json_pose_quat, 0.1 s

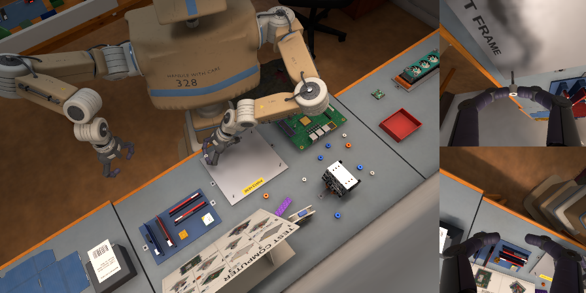R 304 -337 994, 0 0 -100, -71 71 0, 38, tips 0 -28 130, 0 27 130. L 271 -68 842, 5 -57 -82, 100 9 0, 8, tips 0 14 130, 0 -11 131. Base. Camera 788 -38 1866, -47 3 -88, 22 97 -8
{"right": {"position": [0.304, -0.337, 0.994], "rotation": [0.001, 0.383, -0.924, 0.000], "gripper": 0.038, "thumb": [0.000, -0.028, 0.130], "index": [0.000, 0.027, 0.130]}, "left": {"position": [0.271, -0.068, 0.842], "rotation": [0.223, 0.645, 0.703, -0.202], "gripper": 0.008, "thumb": [0.000, 0.014, 0.130], "index": [0.000, -0.011, 0.131]}, "base": [0.000, 0.000, 0.000]}

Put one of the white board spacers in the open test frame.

{"right": {"gripper": 0.039, "index": [0.000, 0.027, 0.131]}, "left": {"position": [0.271, -0.069, 0.839], "gripper": 0.000, "thumb": [0.000, 0.009, 0.128], "index": [0.000, -0.004, 0.127]}}
